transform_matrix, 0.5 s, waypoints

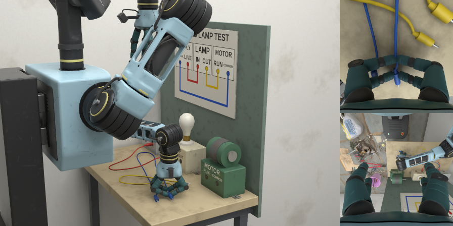R 286 14 477, 0 0 -100, 0 100 0, 112, tips 19 -66 131, 19 66 131, -19 66 131, -19 -66 131. L 379 65 -3, 3 8 -100, 94 -35 0, 0, tips 19 7 108, 19 -7 108, -19 -11 106, -19 10 107. Base. Camera -307 -1123 635, 49 84 -25, 86 -50 0
right matrix: -1.000 0.000 -0.003 0.286 0.000 1.000 -0.002 0.014 0.003 -0.002 -1.000 0.477; gripper: 0.112; thumb: 0.019 -0.066 0.131; index: 0.019 0.066 0.131; middle: -0.019 0.066 0.131; ring: -0.019 -0.066 0.131
left matrix: 0.350 0.936 0.033 0.379 0.933 -0.351 0.082 0.065 0.088 0.002 -0.996 -0.003; gripper: 0.000; thumb: 0.019 0.007 0.108; index: 0.019 -0.007 0.108; middle: -0.019 -0.011 0.106; ring: -0.019 0.010 0.107
base: 0.000 0.000 0.000

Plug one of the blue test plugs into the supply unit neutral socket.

right matrix: -1.000 0.000 -0.002 0.285 0.000 1.000 -0.002 0.014 0.002 -0.002 -1.000 0.477
left matrix: 0.349 0.936 0.032 0.380 0.933 -0.351 0.083 0.065 0.089 0.001 -0.996 0.028; thumb: 0.019 -0.006 0.097; index: 0.019 0.011 0.091; middle: -0.019 0.005 0.093; ring: -0.019 -0.006 0.093
